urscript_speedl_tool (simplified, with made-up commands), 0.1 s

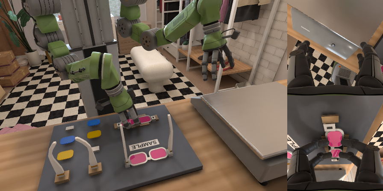R -60 442 502, 31 95 7, -23 0 97, 26, tips 18 -21 131, 18 21 130, -18 16 129, -18 -16 129. L 285 301 621, 26 93 -25, -72 1 -70, 126, tips 18 74 147, 18 -74 147, -18 -74 147, -18 74 147. Base. Camera 469, -2 55 84, 100 4 0

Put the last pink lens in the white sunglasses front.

right: speedl(in_tool([0.003, 0.003, 0.004, 0.00, 0.00, 0.00]), a=5)
right: rq_move(195)
right: set_thumb([0.000, -0.013, -0.002])
right: set_index([0.000, 0.000, 0.000])
right: set_middle([0.000, 0.011, 0.000])
right: set_ring([0.000, -0.011, 0.000])
left: speedl(in_tool([0.000, 0.000, 0.000, 0.00, 0.00, 0.00]), a=5)
left: rq_move(0)
left: set_thumb([0.000, 0.000, 0.000])
left: set_index([0.000, 0.000, 0.000])
left: set_middle([0.000, 0.000, 0.000])
left: set_ring([0.000, 0.000, 0.000])
set_base([0.000, 0.000, 0.00])
